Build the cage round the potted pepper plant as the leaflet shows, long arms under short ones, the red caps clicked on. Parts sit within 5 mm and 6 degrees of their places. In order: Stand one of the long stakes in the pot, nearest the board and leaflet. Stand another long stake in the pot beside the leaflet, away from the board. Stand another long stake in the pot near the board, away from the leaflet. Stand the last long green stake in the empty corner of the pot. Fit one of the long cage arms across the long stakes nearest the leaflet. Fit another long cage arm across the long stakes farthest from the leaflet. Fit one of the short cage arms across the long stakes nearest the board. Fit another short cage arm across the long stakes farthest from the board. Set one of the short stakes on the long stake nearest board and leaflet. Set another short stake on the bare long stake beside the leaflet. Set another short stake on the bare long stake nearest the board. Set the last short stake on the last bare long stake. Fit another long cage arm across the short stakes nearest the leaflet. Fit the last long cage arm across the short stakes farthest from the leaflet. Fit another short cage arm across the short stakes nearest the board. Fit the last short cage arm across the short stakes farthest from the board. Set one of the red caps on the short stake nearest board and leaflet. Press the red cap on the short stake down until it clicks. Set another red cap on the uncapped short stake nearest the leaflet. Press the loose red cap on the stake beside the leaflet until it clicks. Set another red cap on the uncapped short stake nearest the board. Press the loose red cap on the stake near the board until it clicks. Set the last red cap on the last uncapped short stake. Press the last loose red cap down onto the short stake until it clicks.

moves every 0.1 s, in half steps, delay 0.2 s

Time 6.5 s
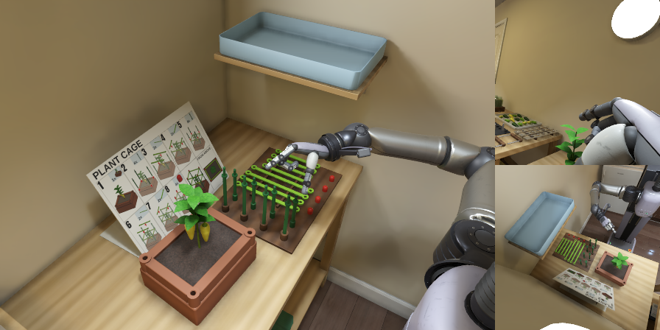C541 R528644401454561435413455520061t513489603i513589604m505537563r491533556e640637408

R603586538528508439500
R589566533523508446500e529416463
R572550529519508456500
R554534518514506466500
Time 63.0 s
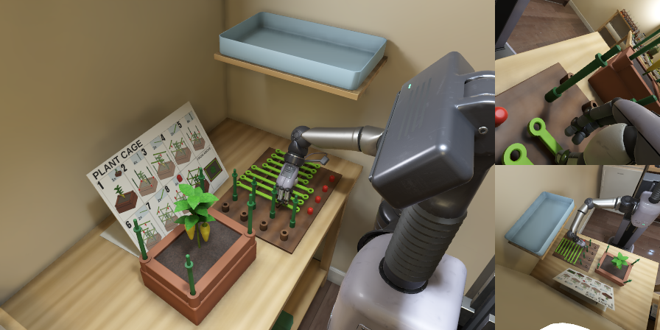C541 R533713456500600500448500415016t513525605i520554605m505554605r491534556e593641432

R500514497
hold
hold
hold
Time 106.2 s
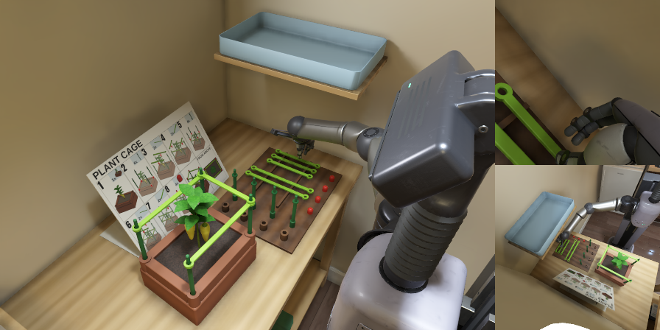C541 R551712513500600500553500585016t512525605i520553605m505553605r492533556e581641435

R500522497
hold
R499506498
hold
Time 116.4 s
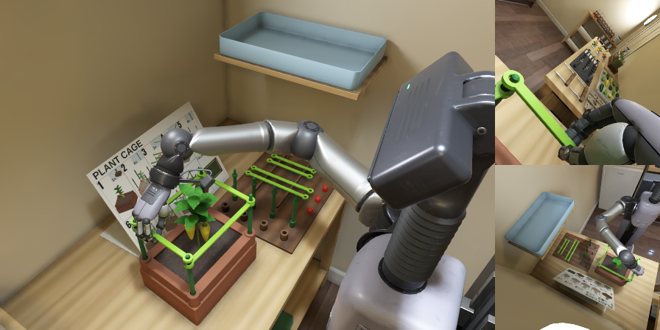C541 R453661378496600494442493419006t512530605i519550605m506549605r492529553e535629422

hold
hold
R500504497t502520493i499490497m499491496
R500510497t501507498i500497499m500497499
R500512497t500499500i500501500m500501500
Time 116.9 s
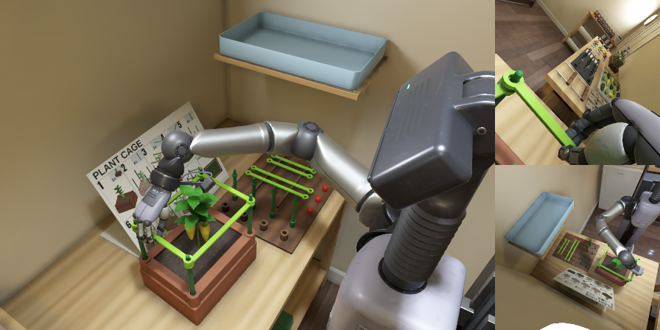C541 R453662378497600494442493419006t512530605i519550605m506549605r492529553e536630422

R500506497t500498500i499502500m500502500
R500498497t500497500i499503500m500503500
R500488497t500497500i500503500m500503500
R500462497e497492497
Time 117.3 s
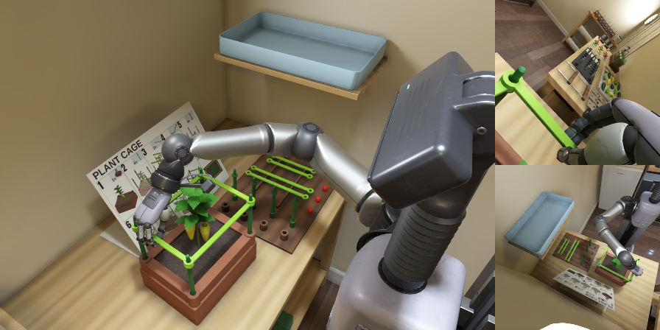C541 R452664378496600494442493419011t512528605i519552606m506551606r492529553e536630422

R500434497t500497500i501500500r500502501
R500414497t500499500r500503502
R502406496i501500500m499500500r500503502
R502404496r500503501
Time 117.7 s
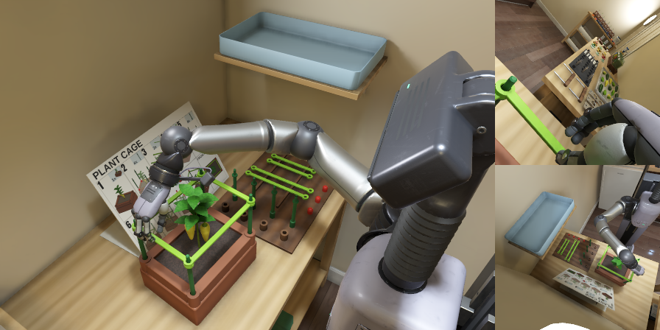C541 R452657378496600494442493419016t512525605i519554606m506554606r492530553e535629422

R502410496r500502501
R502436499
R502466499
hold
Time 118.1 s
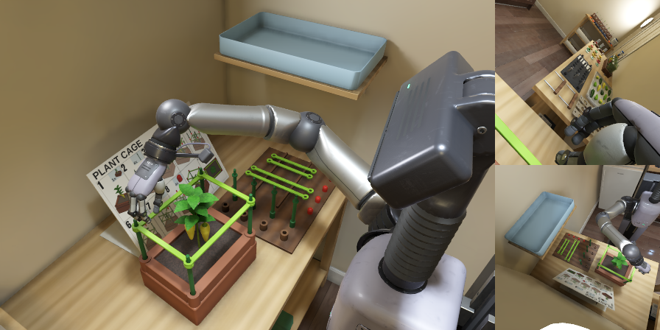C541 R452642378496600494442493419016t512525605i520554606m505554606r492533555e534621419

R500496497
hold
hold
hold
hold
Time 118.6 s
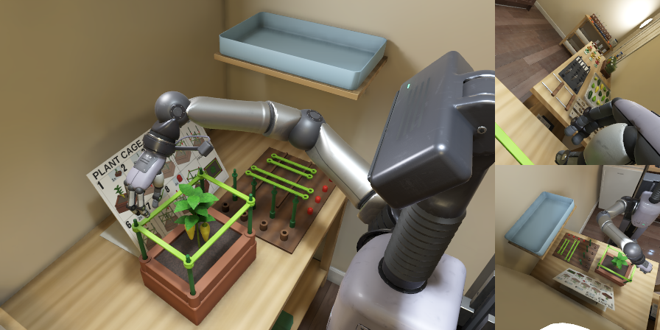C541 R453639378496600494442493419016t512525605i520554606m505554606r492533556e534619418

Rt500496500i499505501m500497498
Rt500486501i498517502m499487488
Rt500474500i496528500m499484473
Rt500469498i494529497m500486464
Rt501476497i495520496m501494472
Ri496510497
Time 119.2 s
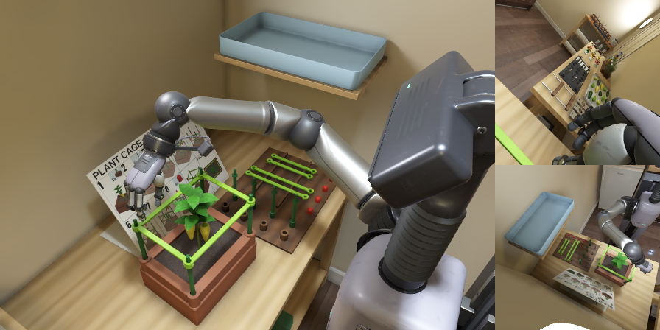C541 R453639378496600494442493419029t512514606i519569608m504542594r492533556e534619418

Rm501499495
Rm500500496
Rt500499500
Rm500501497
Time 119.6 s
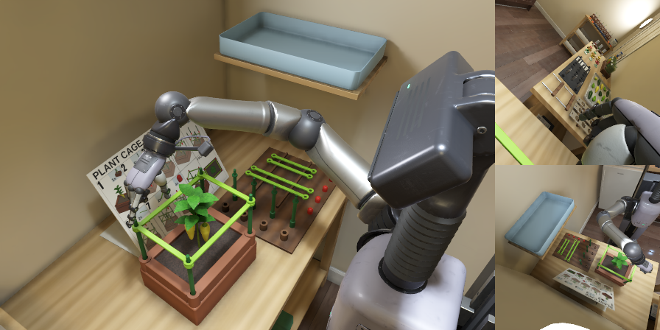C541 R453639378496600494442493419059t513490603i513588604m505536566r492533556e534619418

hold
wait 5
R519496508t500504501i500492502e513508513
R539490517t500512501i500482502
R570480529499502498500t500511501
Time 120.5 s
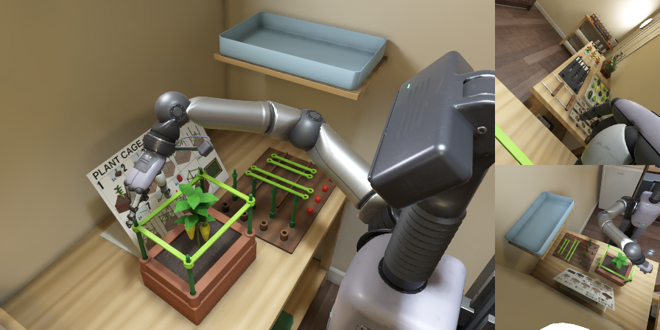C541 R453639378496600494442493419061t513489603i513588604m505537562r492533556e534619419

R596472533497506497500t500513500i500488500
R616472535495516494500t500511500i500490500
R626476534494524489500t500512500i500496500
R627494536491530486500t500506500i500495500e622514545
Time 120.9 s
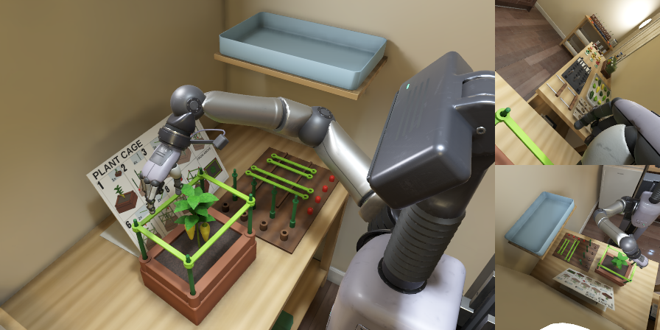C541 R464636383497600493441493420038t513503604i513570605m505537562r492533556e547619426

R624512536489532483500t500503500i500497500e625524537
R618536538489534483500t500503500e629536529
R614552539487534484500t500503500e633540518
R608564541487532484500t500502500i500497500e633548508
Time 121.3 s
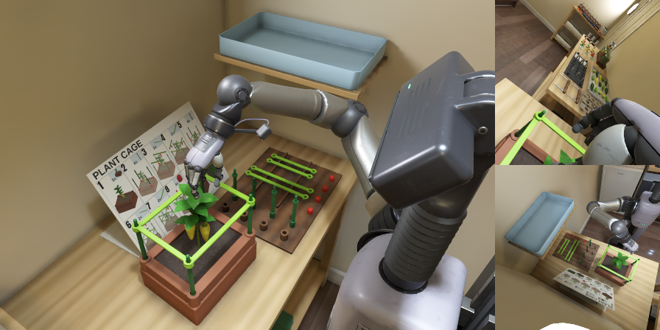C541 R483635388501599489429493430027t513511605i513565606m505537562r492533556e562621432

R604572542486532486500t500510499i501489498m500500499r500500498
R597578547486532486500t500502500i500501500m499500500r500501500
R594584550487534487500i500503500m500500501
R587584556486534489500m500500501r500500501
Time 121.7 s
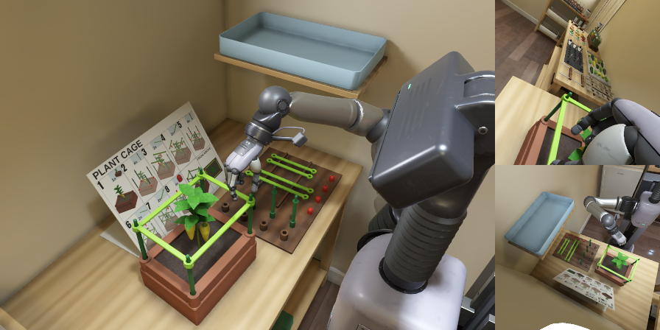C541 R504647396507598479415495448018t513517604i513558605m505537562r492534555e591631433

R582584563486532489500
R573584574484532490500
R565582584485532491500
R556578594485534491500
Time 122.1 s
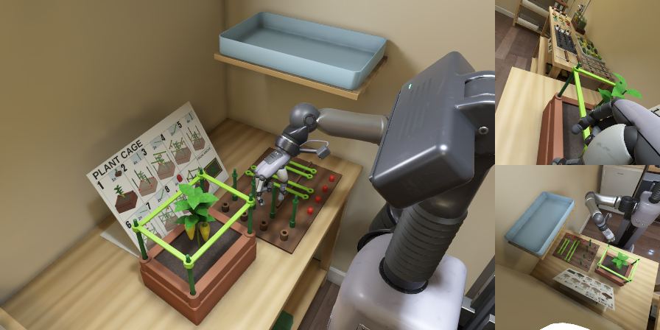C541 R519661405508595469406497465022t513516605i513563605m505537563r492534556e611637425

R548574603484534493500
R541570608484532493500
R537568609486528496500
R538560598492520496500
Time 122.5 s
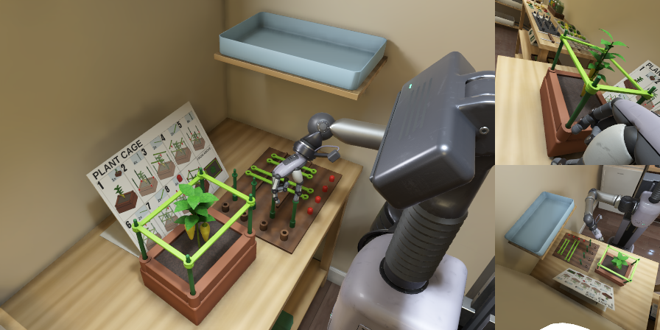C541 R529674421505591458401498485022t513516605i513564605m505537563r492534556e619639420

R537550578
R528532547
R515516521
hold
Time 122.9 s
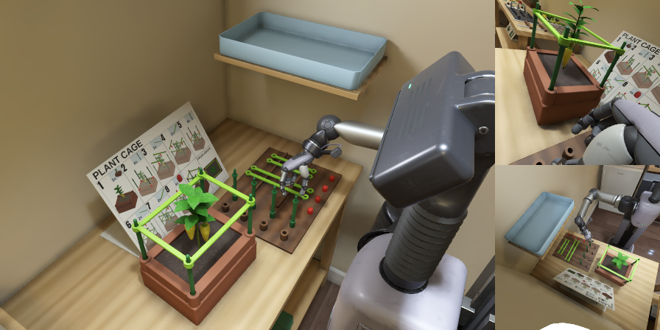C541 R535684437502588453400499496022t513516605i513564605m505537563r492534556e619640420

hold
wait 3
R496498498
hold
hold
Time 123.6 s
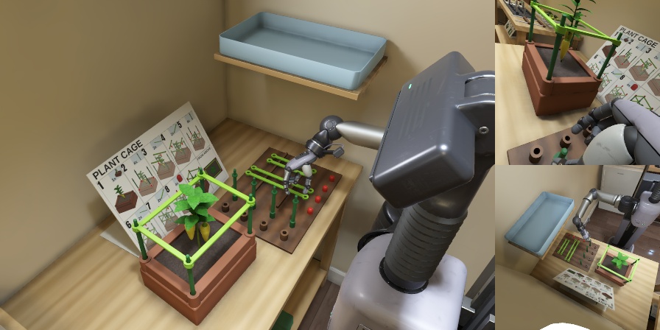C541 R537685438502588453400500496022t513516605i513564605m505537563r492534556e619640420

R497500500
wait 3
R499528498t500506500i500495500
R499554498
R499570498499500498500i500495500
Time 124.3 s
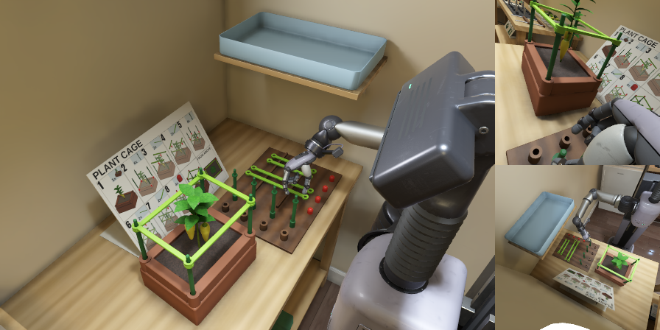C541 R536685438502588453400500496022t513516605i513564605m505537563r492534556e619640420

R499564498t500505500i500495500
R500548497t500504500i500495500
R502532499t500504500i500495500
Rt500504500i500495500
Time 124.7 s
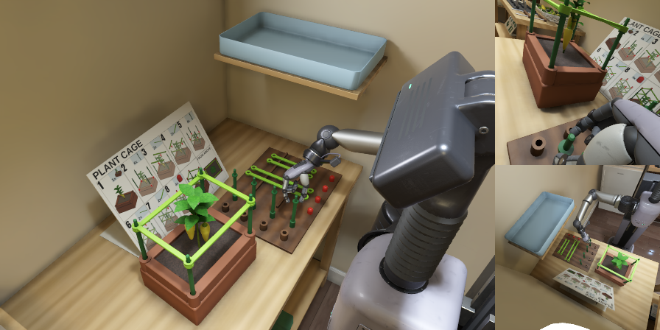C541 R536695438502588453400500495013t513522605i513558605m505537563r492534556e617640421

R499504498t499504500i500495500
Rt499504500i500494500
Rt499505500i500494500
Rt500505500i501494500
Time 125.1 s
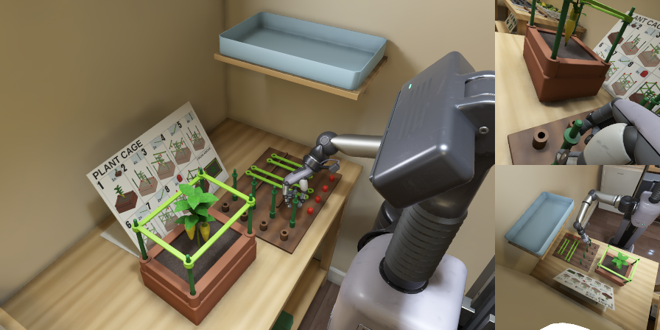C541 R536699438502588453400500496005t513527605i513552606m505537563r492534556e616640422

Rt500502499i500497499
Rt501506498i501493498m500500498r500500499
Rt501509496i501491496m500500497r500500497
hold
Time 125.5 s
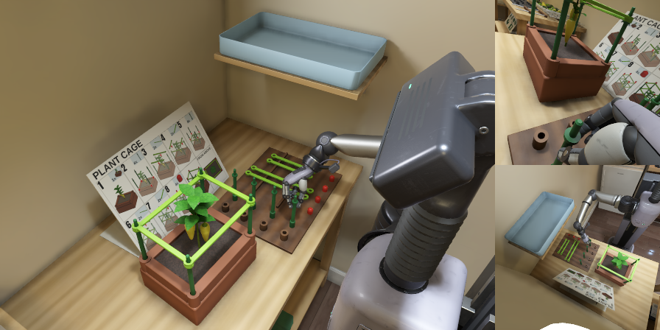C541 R536699438502588453400500496002t512528605i513548606m505537563r492534556e616640422

Rt501510497i502490497m500500497
Rr500498499
hold
hold
